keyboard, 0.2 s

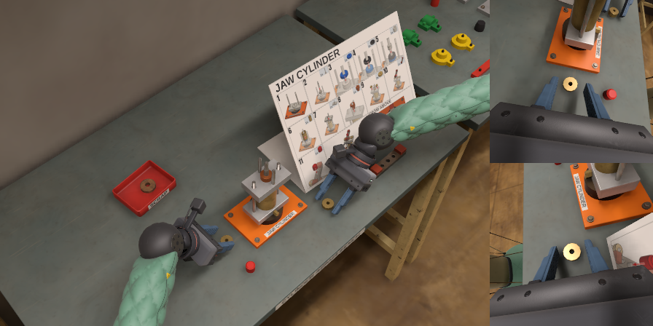R 181 1183 788, -52 71 -48, -67 0 74, 46. L -77 1155 675, 52 71 48, 68 1 -74, 46. Base. Camera 2060, -1 79 61, 100 2 0

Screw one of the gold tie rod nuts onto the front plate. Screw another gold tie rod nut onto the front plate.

L> d6 f14 w5
